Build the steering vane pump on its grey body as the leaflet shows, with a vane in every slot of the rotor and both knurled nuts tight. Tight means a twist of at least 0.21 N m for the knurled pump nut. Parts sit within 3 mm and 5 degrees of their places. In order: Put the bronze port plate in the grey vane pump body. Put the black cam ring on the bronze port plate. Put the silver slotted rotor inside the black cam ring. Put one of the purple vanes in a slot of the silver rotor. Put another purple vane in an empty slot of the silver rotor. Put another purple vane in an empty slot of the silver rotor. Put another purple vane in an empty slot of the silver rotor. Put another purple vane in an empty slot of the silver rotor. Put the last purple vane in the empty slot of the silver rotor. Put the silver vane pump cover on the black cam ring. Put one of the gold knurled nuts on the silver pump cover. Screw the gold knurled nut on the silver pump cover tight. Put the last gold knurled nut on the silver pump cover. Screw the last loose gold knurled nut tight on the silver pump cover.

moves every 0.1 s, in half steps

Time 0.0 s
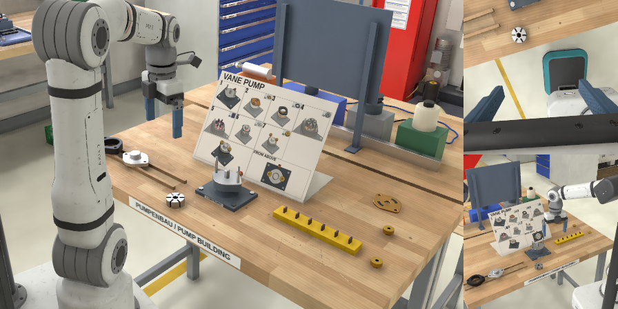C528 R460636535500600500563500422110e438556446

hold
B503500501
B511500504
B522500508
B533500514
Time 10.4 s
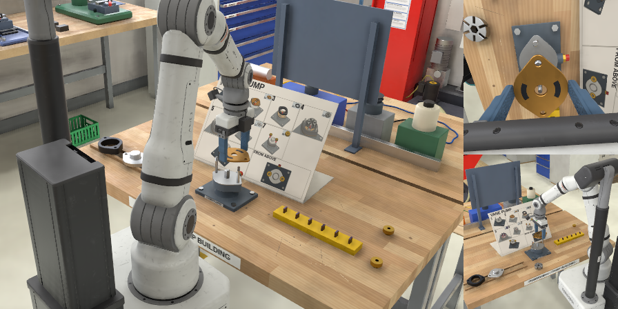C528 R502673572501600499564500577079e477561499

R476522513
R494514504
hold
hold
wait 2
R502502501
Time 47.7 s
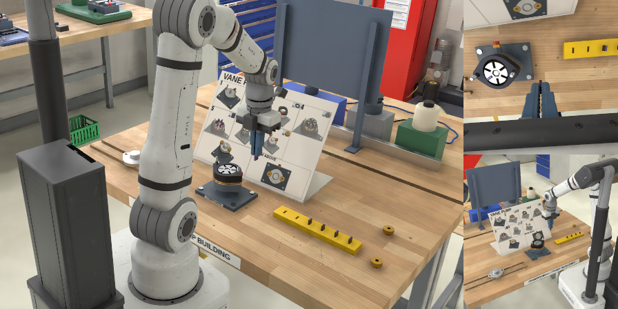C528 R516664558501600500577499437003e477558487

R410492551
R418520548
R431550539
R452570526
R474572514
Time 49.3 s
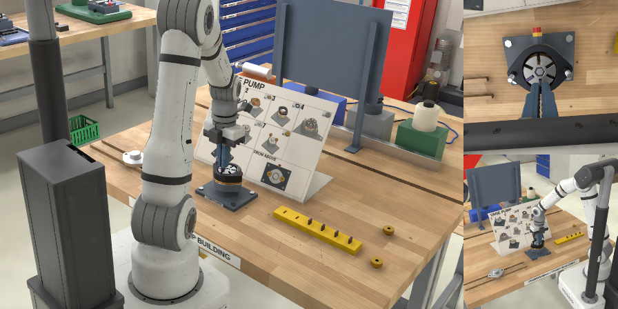C528 R496681570500600500577500437003e476561501

R500512500
R500512500
R500510500
R500510500
R500510500
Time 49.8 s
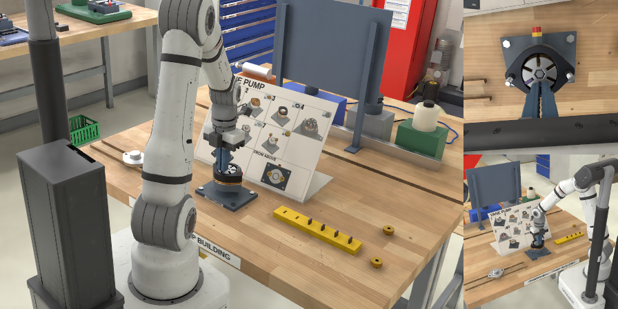C528 R496684570500600500577500437003e477562503

R500510500500500500516
hold
hold
hold
hold
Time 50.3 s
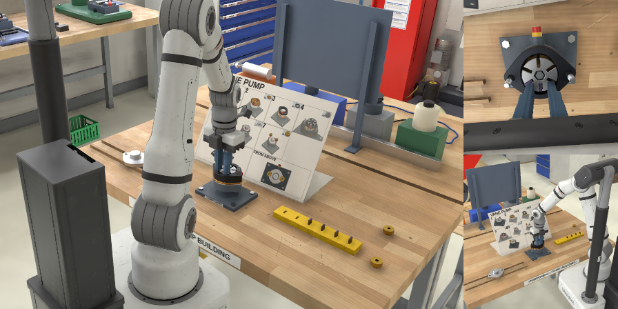C528 R496685570500600500577500437019e477563504

hold
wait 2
R501476498
R504450495
R522428486
R543428474
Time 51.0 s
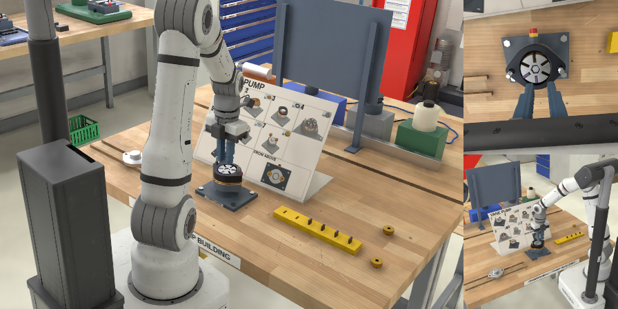C528 R498677569500600500577500437019e476560498

R569446459
R588468448
R597494443
R598510442
R598524442
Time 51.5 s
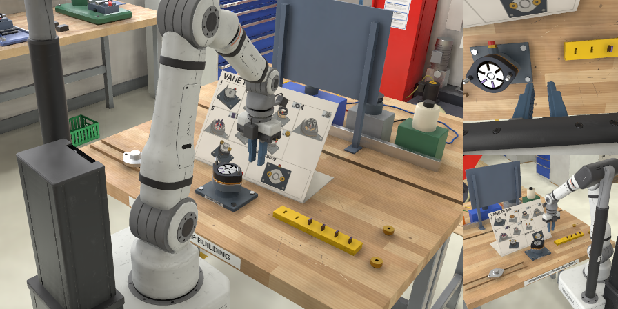C528 R521671555500600501577501437019e479559489

R597532443
R594542444
R591550445
R589558446
R584562451
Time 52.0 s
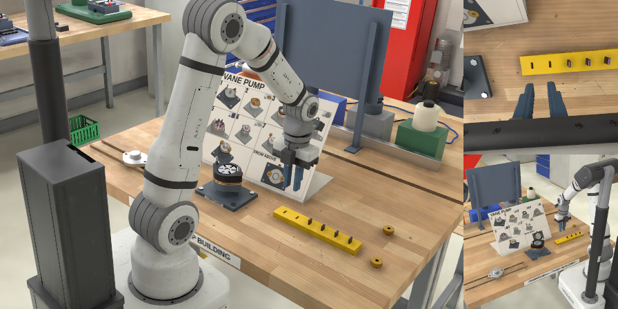C528 R544682541499600501577501437019e491562492

R575570457
R561574464
R540566476
R521552488
R506538496
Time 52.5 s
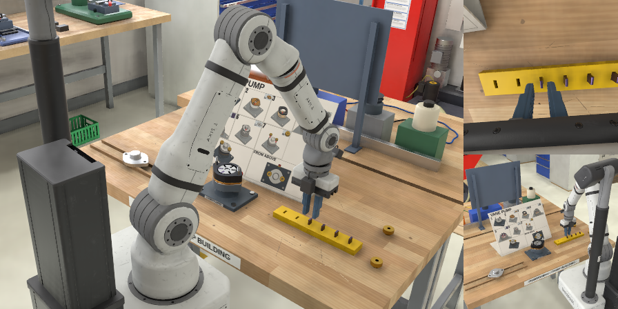C528 R555698535500600500578500437019e505568498

R501530498
R500518500
hold
hold
hold
R500500500500502500481
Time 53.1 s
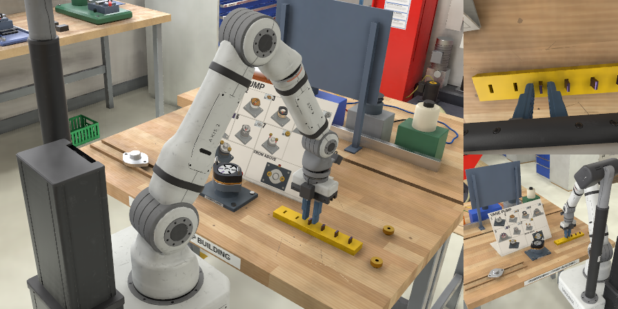C528 R555701535500600500577500437019e507569499

hold
hold
hold
hold
hold
R497486501500498500500
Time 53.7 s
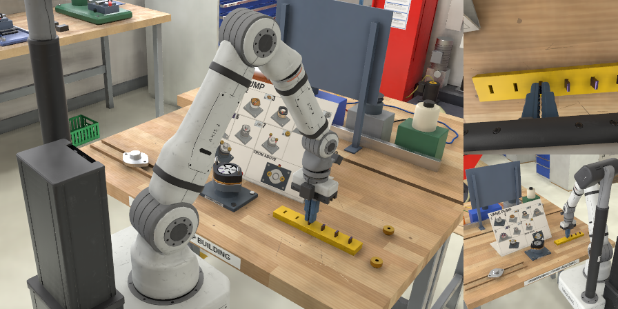C528 R555701535500600500577500436003e508569499

R494464504500496500500
R484438510500490500500
R469418519500480500500
R453412529500470500500
R441414537500464500500
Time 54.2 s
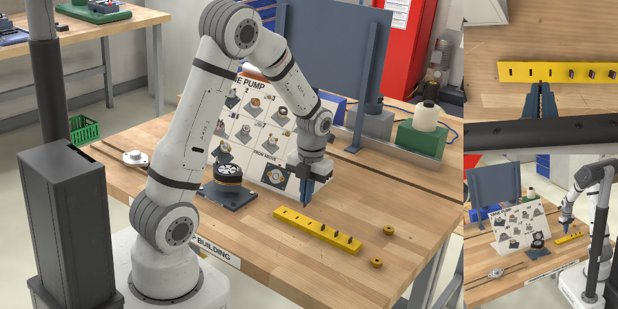C528 R550685538500600500585500447003e496563494

R434422542499460502500
R429428544499456502500
R425436547499452502500
R420444549500450500500
R416452554500450500500
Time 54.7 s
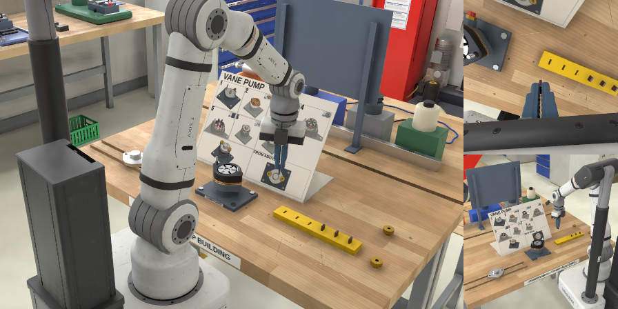C528 R534669548500600499598500478003e482559488

R413460555501450503500
R410472557501452503500
R410490557501456503500
R413514555500460500500
R425544549500466500500
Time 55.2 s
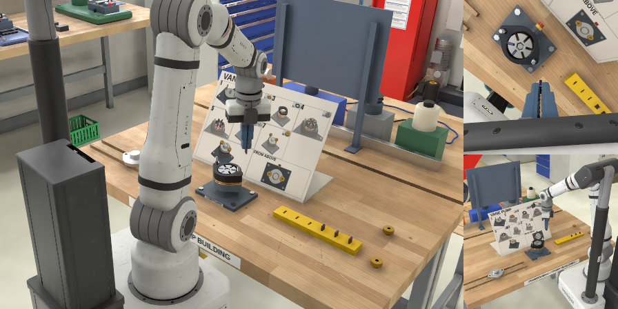C528 R509663563501600500597500522003e476558489

R443566538499474502500
R465576523501484503500
R484568510
R497548503502498501500
R500526500
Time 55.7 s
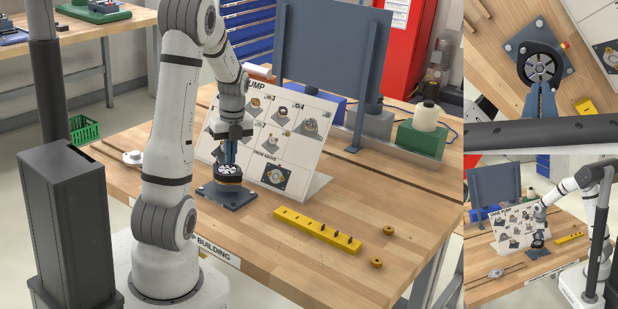C528 R501677569500600500594500535003e477561499

R500510500
hold
hold
hold
R500502500
R500506500
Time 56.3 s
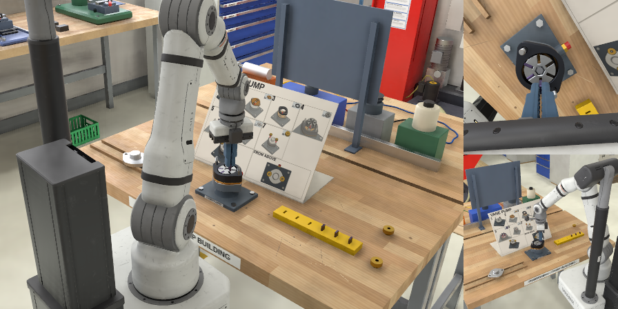C528 R501680569500600500594500535003e478561500

R500510500
R503512499
R501512498
R500512500
R500512500
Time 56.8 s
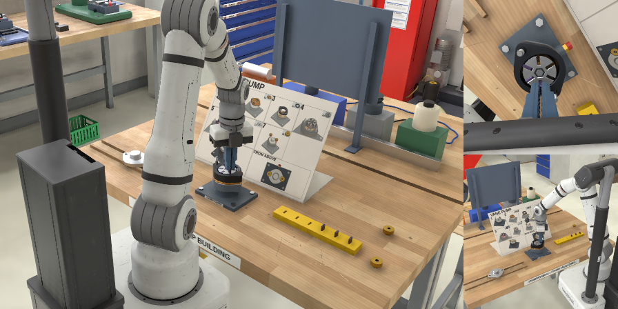C528 R501683569500600500594500535003e478562502

R500512500
R500510500
R500510500
R500508500500498500516
R500506500
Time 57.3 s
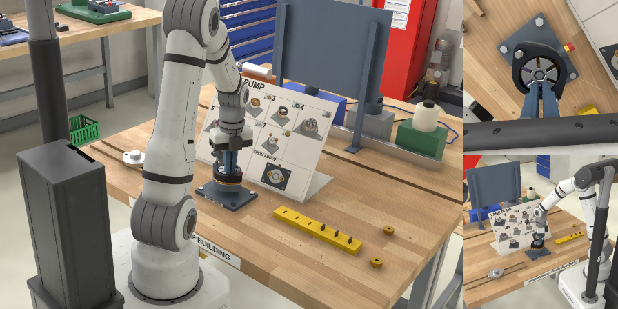C528 R501685569500600500593500536010e479563504

hold
R500500500
hold
hold
R500476500
R503454497500502500500
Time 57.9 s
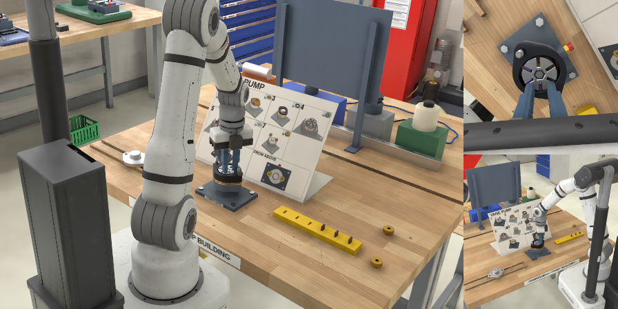C528 R501684569500600500593501536019e479563503

R517432488500508500500
R536430475500516500500
R560442462500526500500
R576464449500534500500
R586488443498542499500
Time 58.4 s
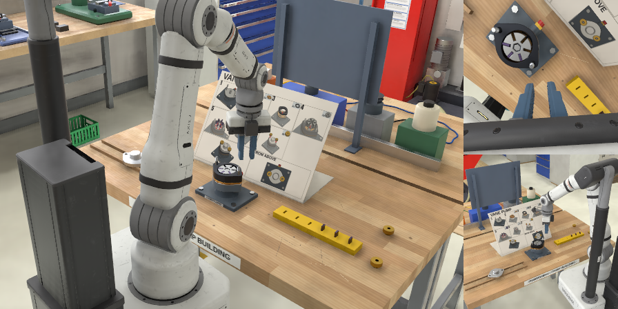C528 R514669560499600500599501516019e478559491

R591504441498546499500
R591516441498548499500
R589524440500550500500
R587532441498550499500
R586538443499550497500
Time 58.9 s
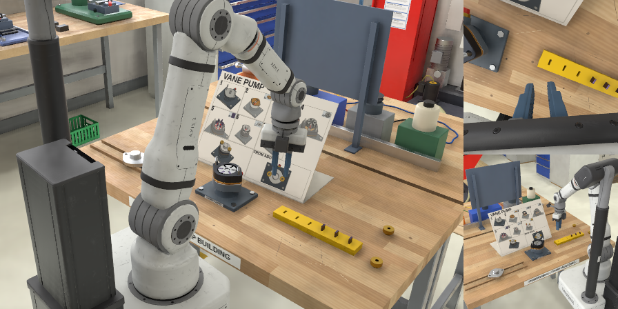C528 R536674546499600500597501474019e485560490

R585544445499548497500
R584548446501546498500
R582552447500542500500
R578558450498538499500
R568564457498528499500
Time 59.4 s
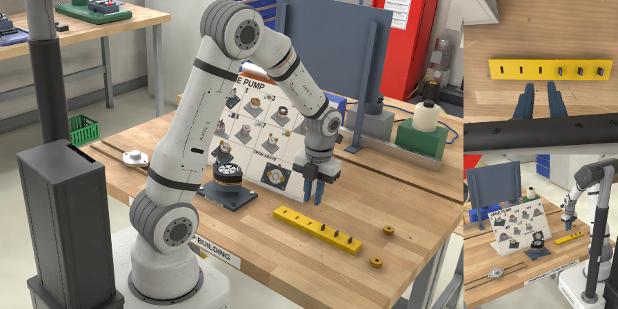C528 R555686534499600500583501444019e499564493

R556566464499520497500
R535556477
R517544488
R503532497500500500500
R502526501
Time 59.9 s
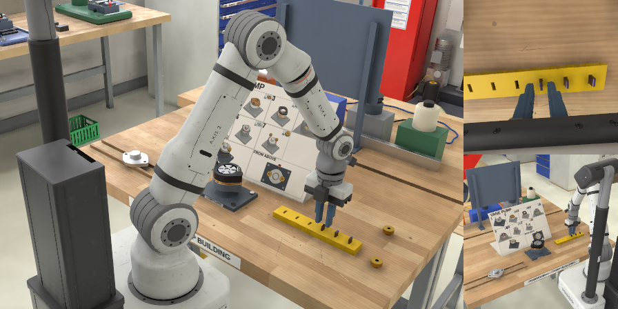C528 R563699528500600500577500436019e510570496

R500516500
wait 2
R500500500
hold
R500500500500500500481
hold
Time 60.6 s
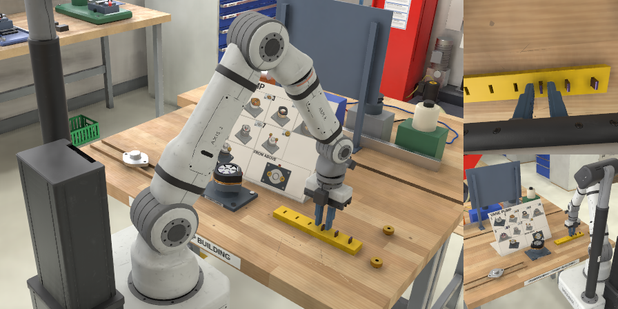C528 R563701528500600500577500436019e511570497

hold
hold
hold
hold
R497486503500502500500
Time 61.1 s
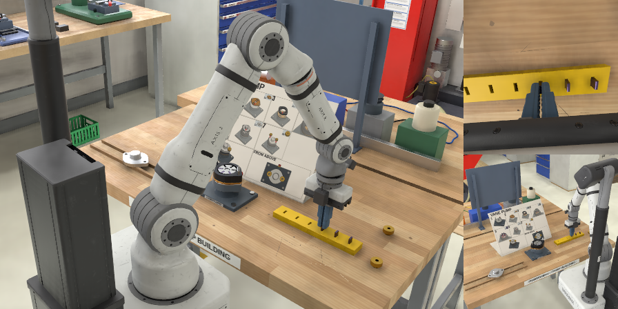C528 R563701528500600500577500436003e511570497

R491462505500504500500
R477436516500510500500
R460418530500518500500
R446414541500528500500
R435418549500536500500
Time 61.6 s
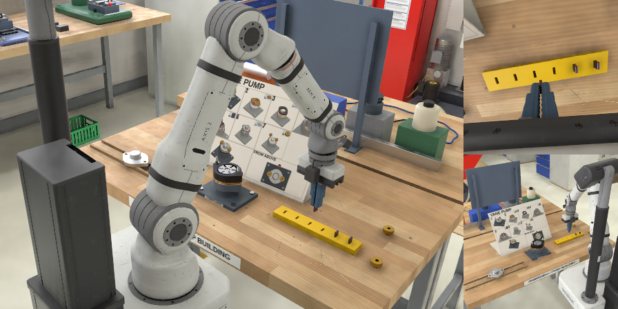C528 R558688533500600500571500430003e499564493

R428426555499540502500
R425434558501544503500
R421440561501546503500
R417446561502548501500
R415452564502548501500
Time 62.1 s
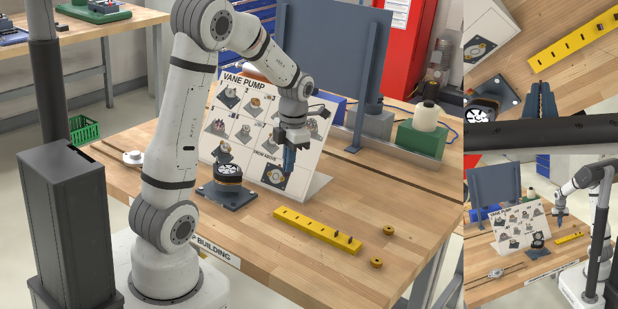C528 R539670547500600500541499409003e484559489

R412460567502548501500
R411472569501546503500
R408484570499544502500
R411506569499540502500
R417534565501536503500
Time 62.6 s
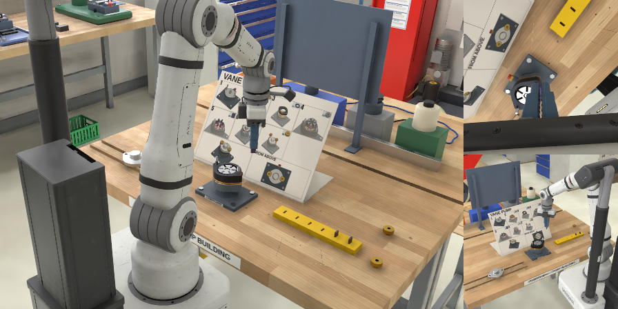C528 R514663565501600499499499400003e478559491

R434560551502528501500
R458576533502518501500
R479572517502510501500
R493554506
R497530501
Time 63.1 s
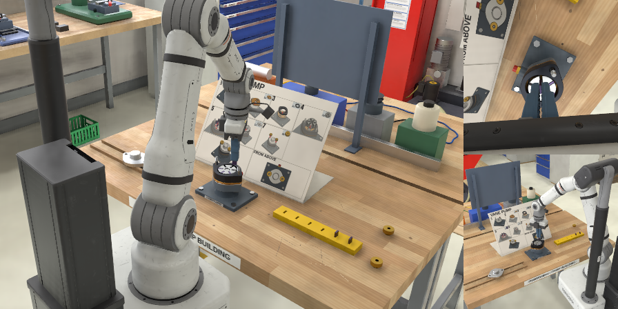C528 R504678573500600500484500401003e479562502

R500512500
hold
hold
hold
hold
R501504498
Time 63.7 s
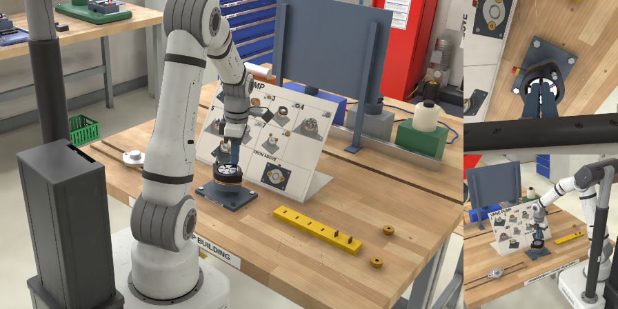C528 R504680573500600500484500401003e479563503

R501508498
R501512498
R500512500
R500512500
R500510500
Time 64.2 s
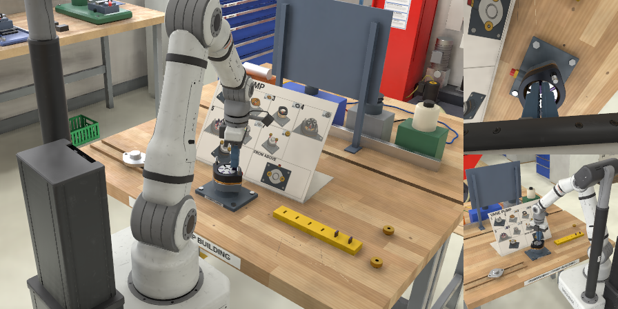C528 R505683573500600500484500401003e480563505

R500510500
R500512500
R500512500
R500512500500500500516
hold
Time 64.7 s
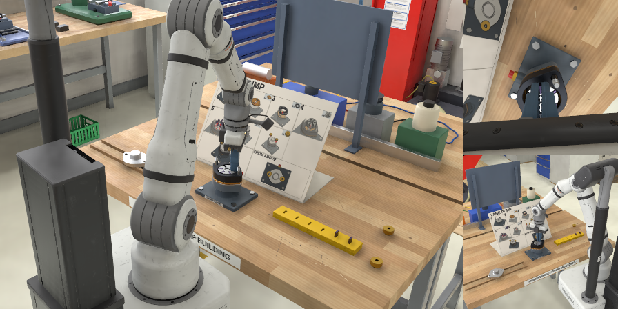C528 R505686573500600500484500401006e481564507

hold
hold
hold
hold
R500474500
R504448495500498500500
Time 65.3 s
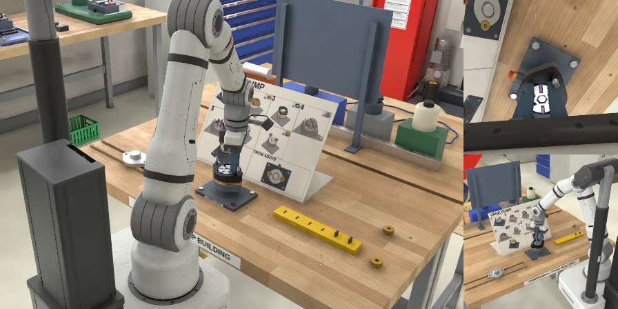C528 R505686573500600500484500401019e480564506

R521426483500492500500
R542424467500482500500
R566440449500472500500
R580462436500466500500
R590488429498462499500
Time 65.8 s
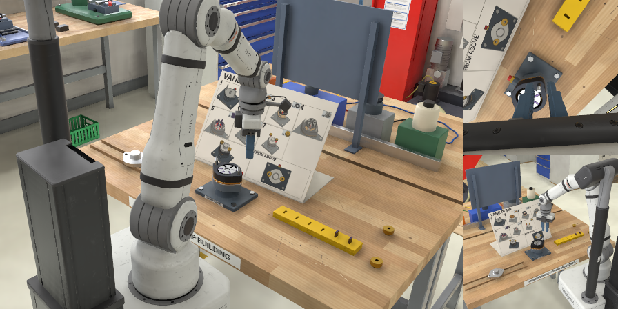C528 R516669563500600501501501400019e480560493

R595504429498458499500
R593516428498454499500
R593522428498452499500
R592530430499452497500
R591536432499452497500
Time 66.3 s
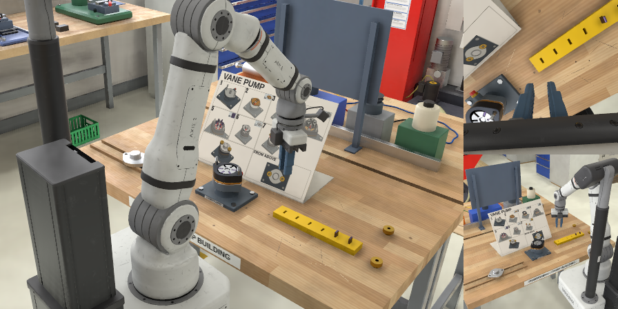C528 R537671547499600500535500406019e486560490

R589542431498452499500
R587546432498454499500
R586554434499460497500
R581560438499464497500
R574568444498470499500
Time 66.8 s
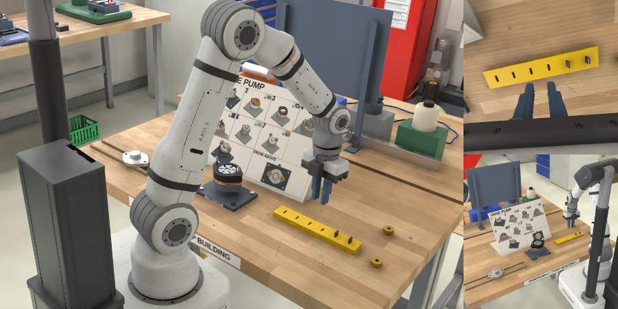C528 R561684529500600500570500428019e501564491

R564570452498478499500
R544564467498488499500
R522552481
R507540494
R501530498501500498500
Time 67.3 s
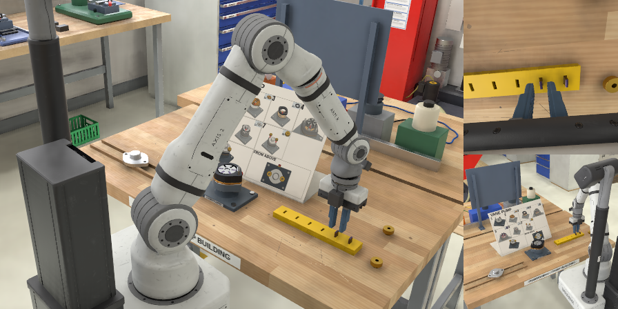C528 R571699522499600499577500436019e514571493

R500518500
hold
hold
hold
R500500500500500500481
hold
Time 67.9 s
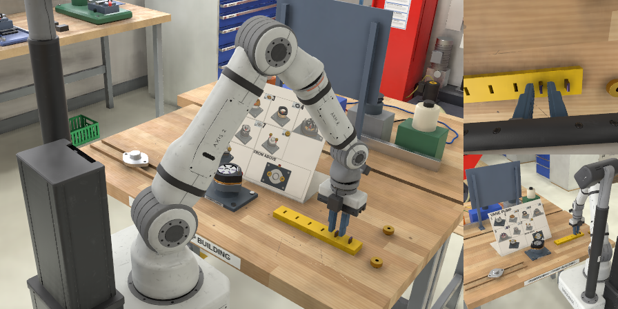C528 R571701522500600500577500436017e515572494

hold
hold
hold
hold
R497486503
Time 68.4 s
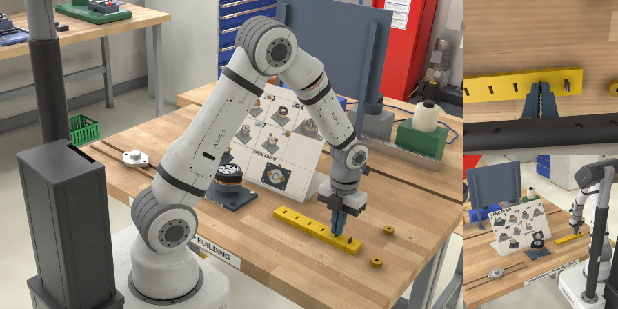C528 R571701522500600500577500436003e515572494

R490462507
R476438518
R459422532
R444422545
R434426553
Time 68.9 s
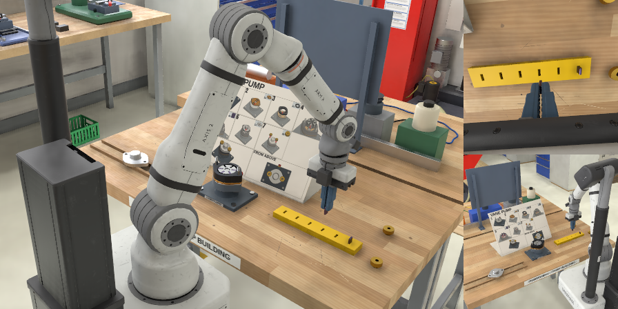C528 R562684529501600500577499436003e503565491

R428436559
R424442564
R419450566
R417454565
R416460567
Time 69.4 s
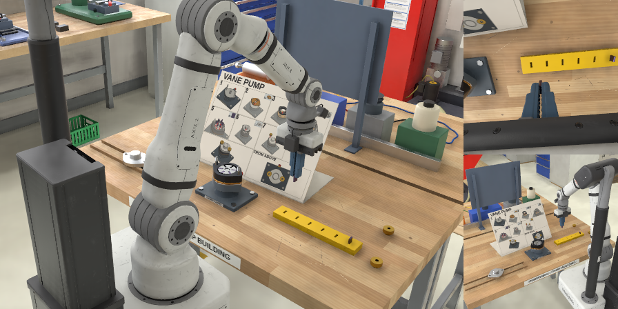C528 R542671545501600499577499436003e488560490

R417466570
R414472572
R414476572
R411484573
R411494573501498503500
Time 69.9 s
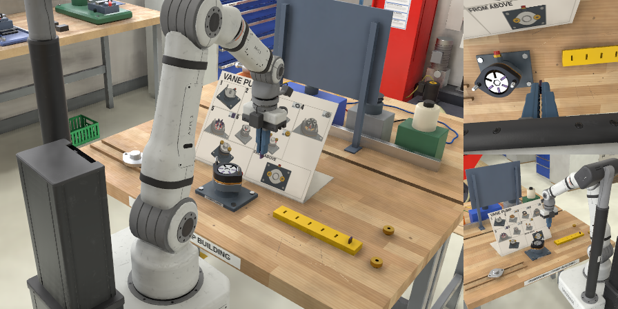C528 R520665563501600499577499436003e480559492

R414510572
R417528570
R431548558
R452562542
R476562524
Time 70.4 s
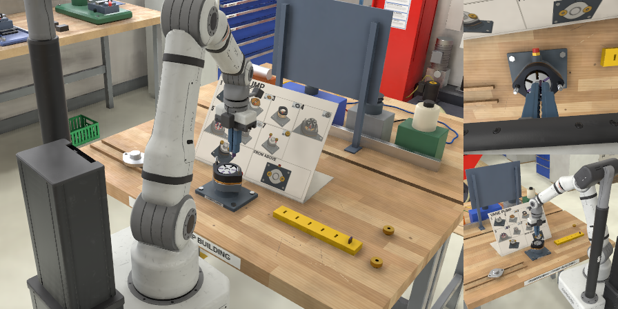C528 R503675577500600499577499437003e479562502

R491550509
R497528501
R499512497
hold
hold
hold
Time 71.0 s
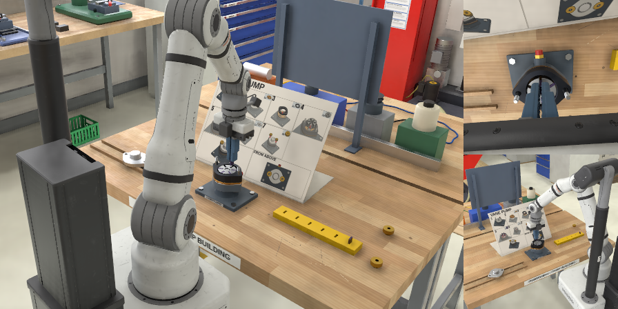C528 R503680577500600500577500437003e479564507

R502502501
R502506501
R502510501
R500510500
R500510500
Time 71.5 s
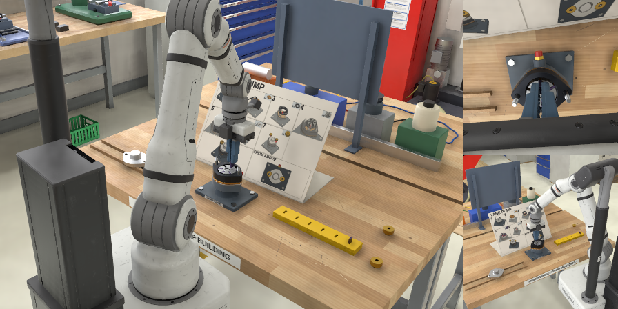C528 R503682577500600500577500437003e480564508

R499510502
R500512500
R500512500
R499512497
R500512500
